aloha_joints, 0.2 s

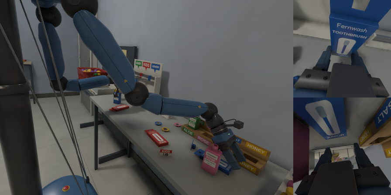R joints 38 29 58 -39 -62 -117, 489 -699 53, -1 -71 -71, 100 -1 0, 62. L joints -15 -2 104 -8 -47 9, 594 102 104, 82 -11 -56, -14 -99 0, 55. Torso joints 718. Base. Camera -126 -775 421, 68 68 -28, 72 -68 10
[-0.262, -0.033, 1.819, -0.143, -0.823, 0.165, 0.58, 0.670, 0.512, 1.009, -0.685, -1.086, -2.035, 0.66, 0.718, 0.000, 0.000, 0.000]

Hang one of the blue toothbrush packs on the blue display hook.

[-0.255, 0.016, 1.762, -0.136, -0.816, 0.157, 0.56, 0.670, 0.513, 1.007, -0.686, -1.085, -2.034, 0.66, 0.718, 0.000, 0.000, 0.000]
